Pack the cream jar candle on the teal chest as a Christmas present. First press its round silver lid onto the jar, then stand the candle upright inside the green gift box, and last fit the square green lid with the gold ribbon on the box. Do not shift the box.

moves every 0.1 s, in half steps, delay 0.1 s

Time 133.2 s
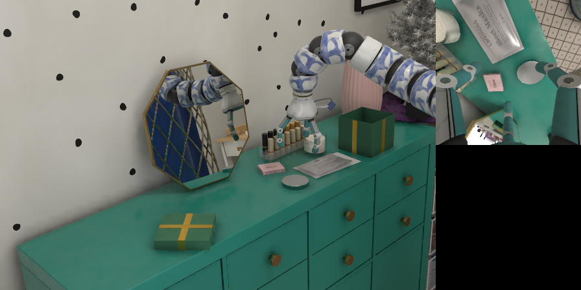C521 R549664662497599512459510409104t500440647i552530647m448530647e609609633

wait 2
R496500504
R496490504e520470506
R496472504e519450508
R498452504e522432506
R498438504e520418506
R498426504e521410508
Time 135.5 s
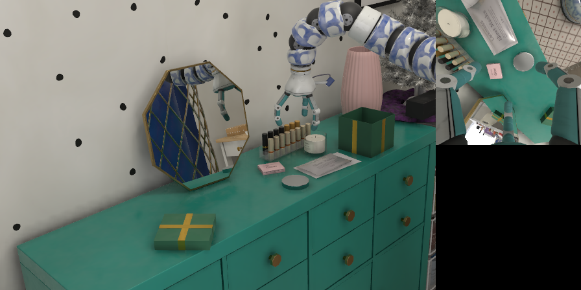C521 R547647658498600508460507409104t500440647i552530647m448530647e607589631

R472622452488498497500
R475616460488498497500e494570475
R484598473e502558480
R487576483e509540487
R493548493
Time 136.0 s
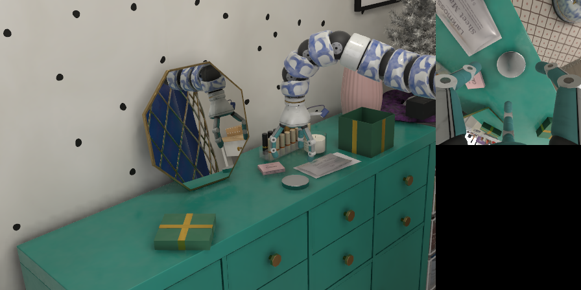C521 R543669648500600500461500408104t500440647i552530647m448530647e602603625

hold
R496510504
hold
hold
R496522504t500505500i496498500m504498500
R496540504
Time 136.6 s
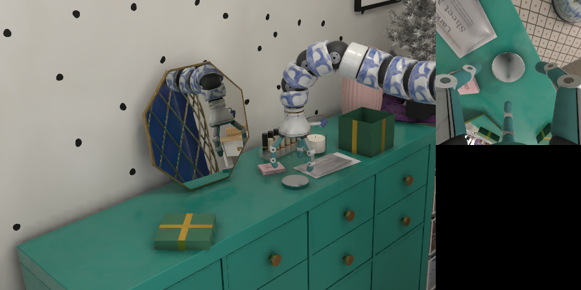C521 R543674647500600500461500408104t500440647i552530647m448530647e601607623

R496564504i496498500m504498500
R496578504t500502500i497498500
R498576504i495497500m505497500
R496564504t500511499i483490498m517490498
R496542504t500502500i496497500m505497500
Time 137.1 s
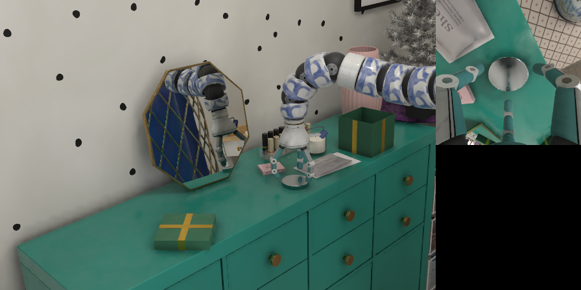C521 R543685647500600499461500408093t500445647i547527647m453527647e600612621

Rt500499500i504502500m496502500
Rt500495500i508505500m491505500
Rt500506500i497498500m503498500
Rt500512500i490494500m510494500
Rt500512500
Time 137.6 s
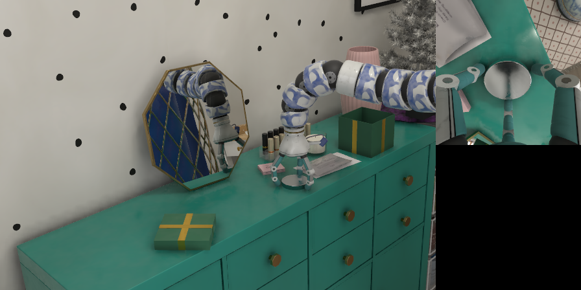C521 R542689647500600500461500408089t500447647i545526646m455526646e599615620

Rt500504499i494497499m506497499
Rt500516497i479488495m521488495
Rt500528492i465480487m535480487
Rt500532491i462478484m538478484
hold
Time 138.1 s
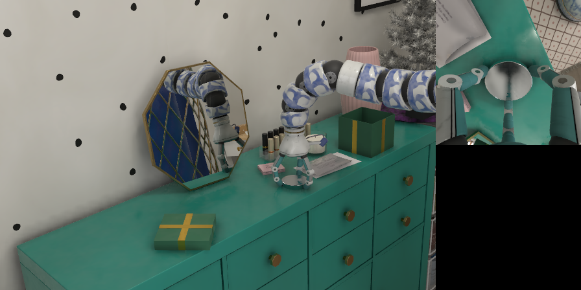C521 R542689647500600500461500408076t500454646i540523646m461522646e599615620

Rt500530491i463477484
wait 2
R496486506
R496466506498504500500
R497450508498514500500
R499442510500528500500
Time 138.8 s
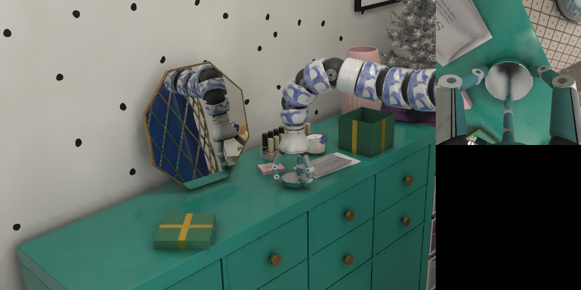C521 R542686647500600500460500408075t500455646i540523646m461522646e599614620

R499438514500538500500
R501436516500546500500
R506438525498550500500
R508440531498550500500
R511442539498550500500
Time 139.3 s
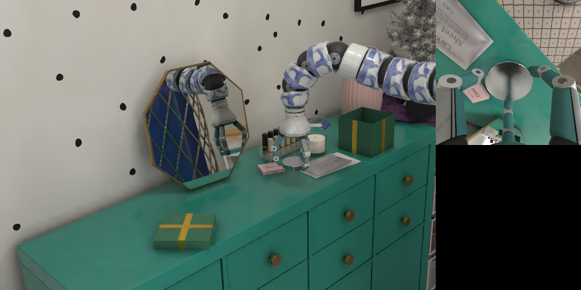C521 R543674649500600500437500422075t500455646i540523646m461522646e601607624

R513446543498550500500
R516452549500552500500
R518456554500552500500
R517460560500550500500
R519466564500550500500
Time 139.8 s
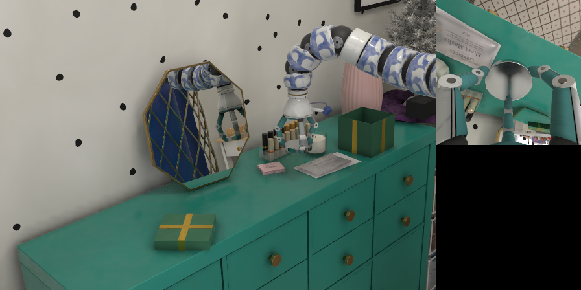C521 R547663657500600500415499448075t500455646i540523646m461522646e603601629

R519472566500550500500
R521478566500552500500
R523484568500552500500
R524486570500552500500
R522488572500550500500
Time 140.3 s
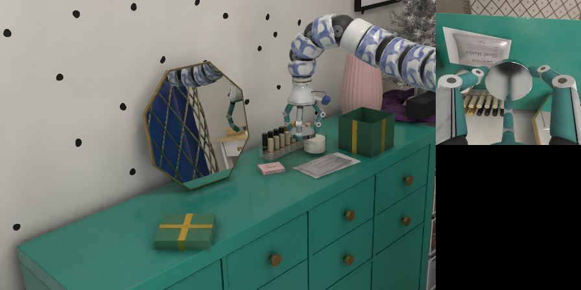C521 R552657669500600499402499479075t500455646i540523646m461522646e603595634

R522488574500550500500
R524490574500550500500i464476484m537480484
R524490574502550500500
R526494574502552500500
R524492576502552500500e508470523
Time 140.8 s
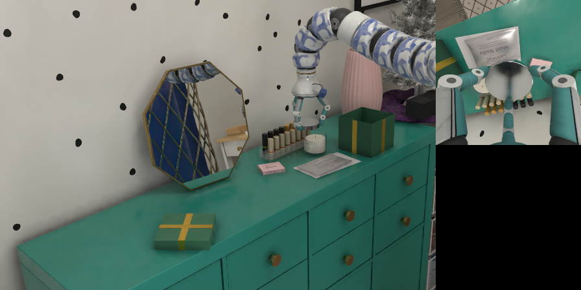C521 R557655682500600499401500513075t500454646i540523646m462523646e601591637

R522492576500552500500
R526494576500552500500
R526496574500552500500
R526496574502550500500
R524502570500548498500
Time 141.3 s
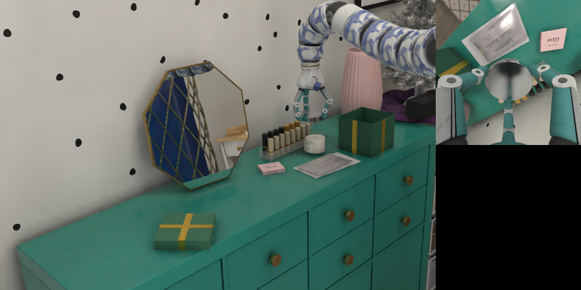C521 R562653695499600499411500546075t500454646i540523646m462523646e595585642

R523502566500544498500
R521510558500532498500e488462519
R518512552e499470516
R513516535i462477484m536479485
hold
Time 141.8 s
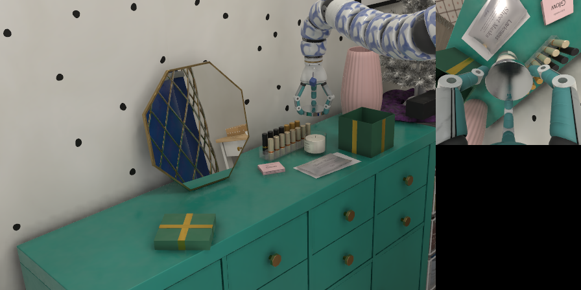C521 R567653707500600500424500565075t500454646i540523646m462523646e589578648

hold
hold
R498508504
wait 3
R498510504
R500512504
hold
R500510504
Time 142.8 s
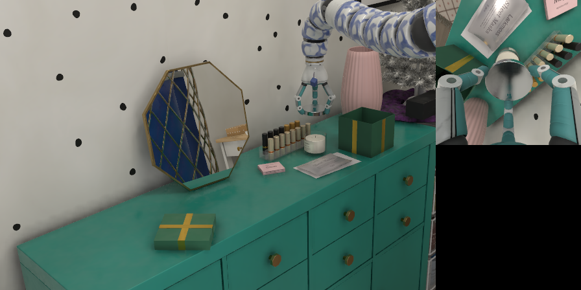C521 R567653708500600500424500565075t500454646i540523646m462522646e589578649

hold
hold
R498524504498500500500
R500544504496500498500
R500570504494502498500
R502588504492502495500
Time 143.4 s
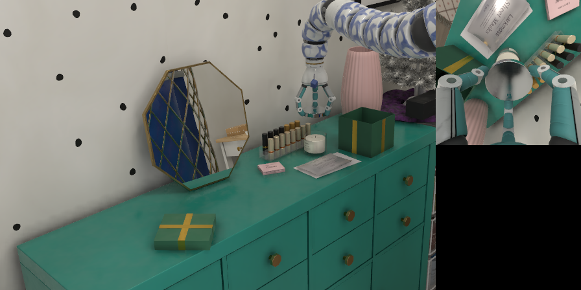C521 R567655708500600500424500565075t500454646i540523646m462522646e589579650

R500590504
R500580506
R500562504
R500546504
R498532506
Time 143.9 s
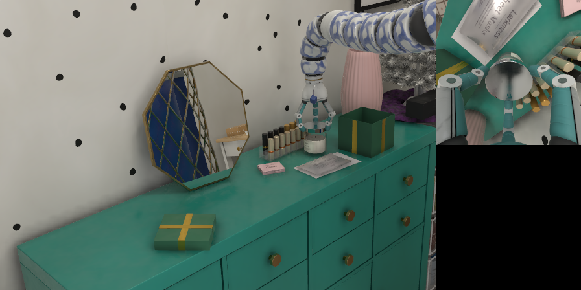C521 R568669708502600496424504565075t500454646i540523646m462522646e586583653

R498526504
R496522506
R498522504
R498524506m535478485
R498526504
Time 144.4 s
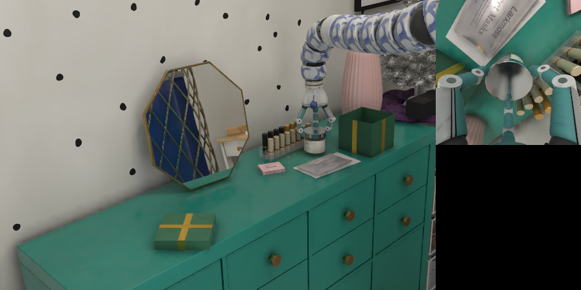C521 R568673708502600497424504565075t500454646i540523646m462522646e586584654

R498528506
R498528506
R498530506
R498532504
R498538504e521528486
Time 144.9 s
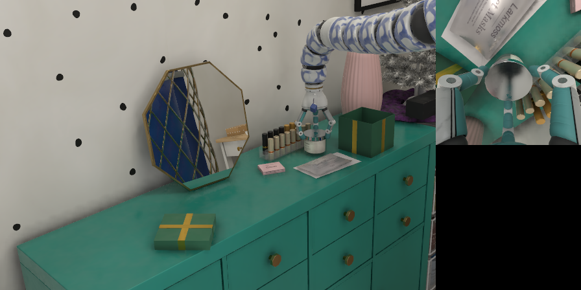C521 R568675708502600497424503565075t500454646i540522646m461521646e586585654

R498540504i463478485m535480486e525534484
R498540502i462480485m536481486
hold
R500538502498502500500
hold
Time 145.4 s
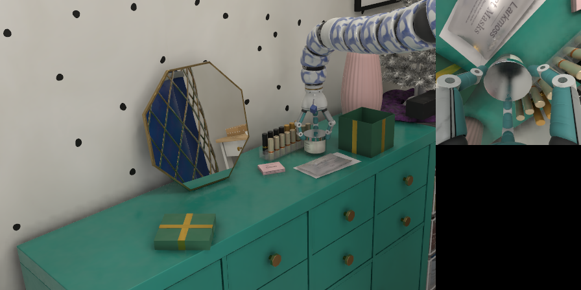C521 R568676708502600497424503565074t500453646i540521645m462520645e587586655

hold
hold
R500526502t500524495i471485492m528486492e520520478
R500516502t500508499i489494499m510495499e514506475
R500512502t500499500i501500500m499500500e514504475
R500512502t500497500i502501500m498501500e514504477
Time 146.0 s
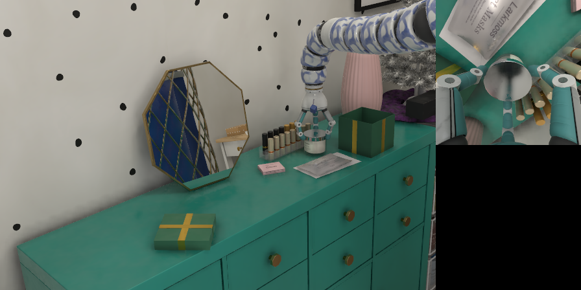C521 R568676708502600497424503565075t500452646i540521646m461520645e587586655

R500514502t500496500i503502500m496502500
R500516500t500495501i503504501m494505501
R498524500502500502500t500498500i503504501
R498534502506500504500i502503501m497503501
R498536504t500502500i500501500
